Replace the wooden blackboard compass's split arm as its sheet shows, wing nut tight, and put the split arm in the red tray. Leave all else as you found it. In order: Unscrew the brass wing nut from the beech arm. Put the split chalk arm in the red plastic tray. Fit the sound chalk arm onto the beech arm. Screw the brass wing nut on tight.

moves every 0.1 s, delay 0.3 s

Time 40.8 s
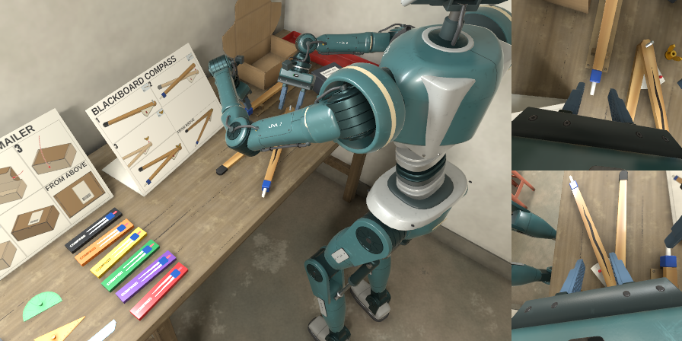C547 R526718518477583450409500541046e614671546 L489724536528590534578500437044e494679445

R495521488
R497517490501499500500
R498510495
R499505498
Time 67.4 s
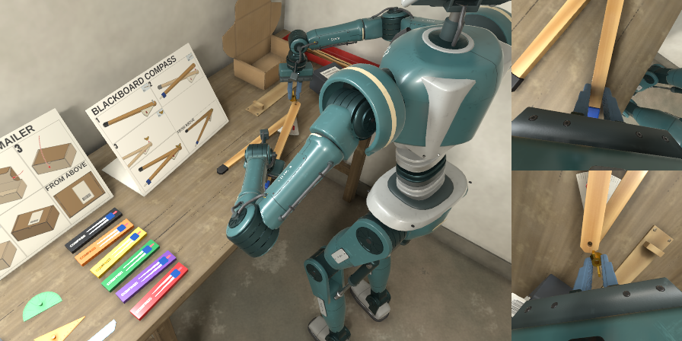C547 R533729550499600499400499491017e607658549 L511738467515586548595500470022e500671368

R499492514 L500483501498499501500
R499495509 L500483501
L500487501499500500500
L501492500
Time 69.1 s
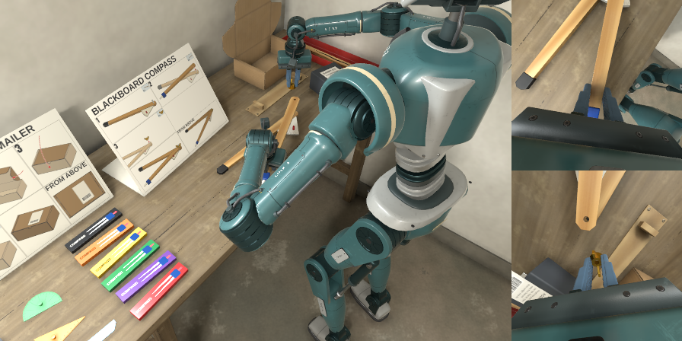C547 R532723560499600498400499491017e605655549 L511729466513589544596500471022e497667368

L500501500500500500500
L500501500499500500500
hold
hold
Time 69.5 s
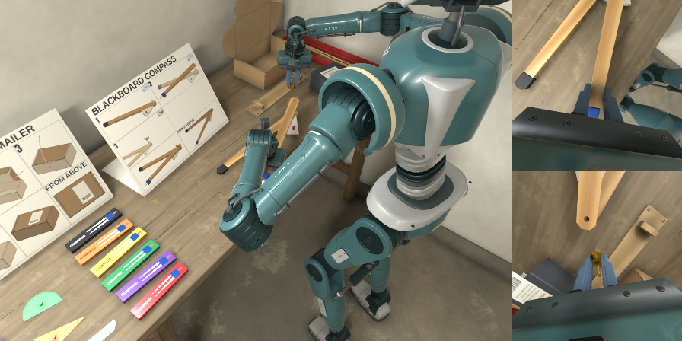C547 R532723560499600498400499491017e605655549 L511730466513589544596500471022e497668369

L500500500
L500501500500500500500
hold
L500500501500500500500
L500500500
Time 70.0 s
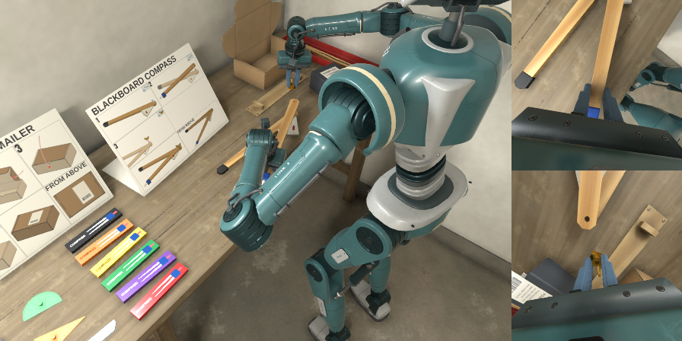C547 R532723560499600498400499491017e605655549 L511730466513590542596500471022e497668369

L500501500500500501500
hold
L501500501500500500500
hold
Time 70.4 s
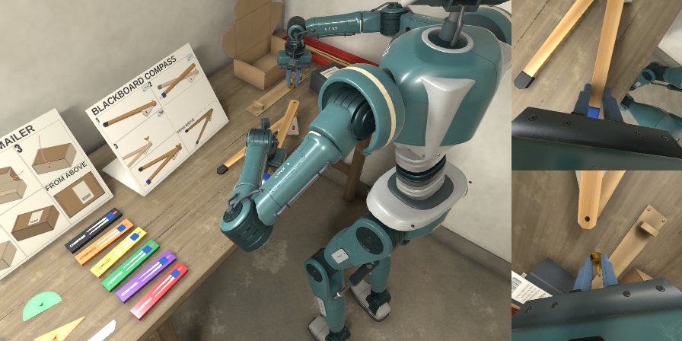C547 R532723560499600498400499491017e605655549 L510731466513590542596500471022e497669369

L500500500
hold
hold
hold
L500500499
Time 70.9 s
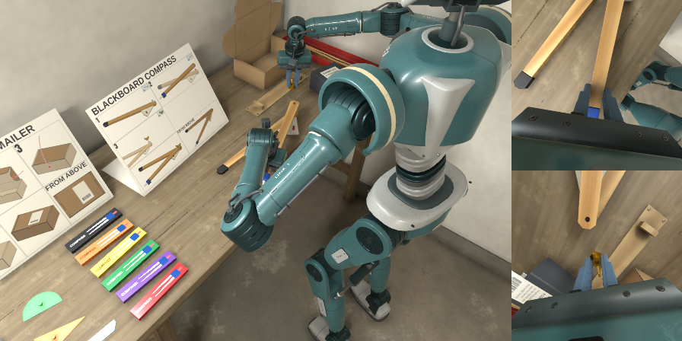C547 R532723560499600498400499491017e605655549 L511731467512590541596500471022e497670370

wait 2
L500500500
L500501500
L500502500
L500503500
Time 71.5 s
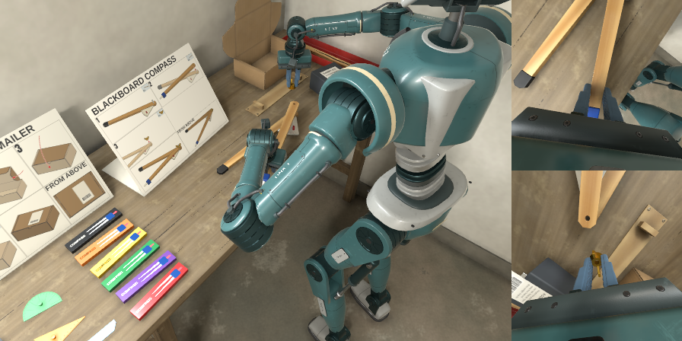C547 R532723560499600498400499491017e605655549 L510731466512590541596500471022e497669370

L500503500
L500502500
L500501500
L500501500
